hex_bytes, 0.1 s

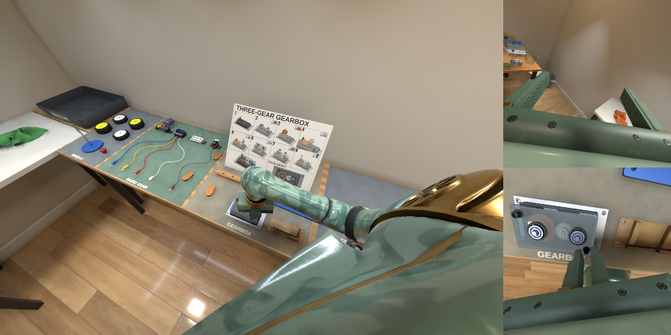R 13 577 274, -1 100 -1, 100 1 -5, 12. L -637 30 -252, -97 7 -22, -23 -29 93, 110. Base. Head -31 48. Camera 639, 0 75 66, 100 0 0

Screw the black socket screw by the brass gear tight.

80280A8018097FD569E3D800800800800800800000800800800800800
